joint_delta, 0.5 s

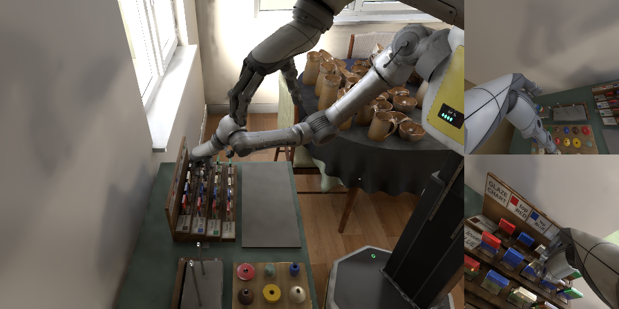R joints 20 24 0 85 4 -69 31, 682 -476 109, 5 -2 -100, 90 -44 6, 0, tips 17 41 134, 18 61 135, 7 49 68, -11 46 60. L joints 114 31 -72 71 -100 88 -115, 648 -89 598, 0 0 -100, -100 0 0, 104, tips 9 10 133, 25 -112 135, 6 -113 135, -11 -113 131. Torso joints 865. Base. Camera 898 335 888, -30 -71 -64, -91 41 -3

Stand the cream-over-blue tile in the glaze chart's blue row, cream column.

R486488498494466537519500t501511496i501490496m500500500r500499501 B500500500
